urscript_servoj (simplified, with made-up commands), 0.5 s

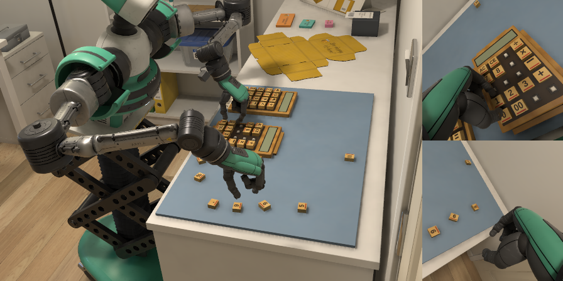R joints 116 82 -93 94 107 -64 -24, 550 -396 152, 1 0 -100, 83 55 1, 15, tips 14 26 125, 15 68 125, 7 44 74, -10 40 66, -21 39 59. L joints 104 43 -93 137 64 -89 94, 379 53 57, -22 -1 -97, -97 0 22, 14, tips 15 -26 124, 15 -68 126, 7 -43 69, -10 -41 60, -22 -40 55. Torso joints 155. Base. Camera 803 -1206 844, -31 78 -55, 95 31 -9
right: servoj([2.0220, 1.4381, -1.6226, 1.6481, 1.8598, -1.1104, -0.4145])
right: rq_move(216)
right: set_thumb([0.014, 0.026, 0.125])
right: set_index([0.015, 0.068, 0.125])
right: set_middle([0.007, 0.044, 0.074])
right: set_ring([-0.010, 0.040, 0.066])
right: set_little([-0.021, 0.039, 0.059])
left: servoj([1.8231, 0.7500, -1.6243, 2.3876, 1.1184, -1.5575, 1.6487])
left: rq_move(217)
left: set_thumb([0.015, -0.026, 0.124])
left: set_index([0.015, -0.068, 0.126])
left: set_middle([0.007, -0.043, 0.069])
left: set_ring([-0.010, -0.041, 0.060])
left: set_little([-0.022, -0.040, 0.055])
set_torso([0.155])
set_base([0.000, 0.000, 0.0000])

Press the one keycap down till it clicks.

right: set_thumb([0.015, 0.027, 0.125])
right: set_index([0.015, 0.068, 0.126])
right: set_middle([0.006, 0.044, 0.074])
right: set_ring([-0.010, 0.040, 0.065])
right: set_little([-0.021, 0.039, 0.060])
left: servoj([1.8306, 0.7488, -1.6200, 2.4750, 1.0893, -1.6084, 1.7238])
left: set_middle([0.006, -0.043, 0.073])
left: set_ring([-0.010, -0.041, 0.064])
left: set_little([-0.022, -0.040, 0.057])
set_base([0.000, 0.000, 0.0001])
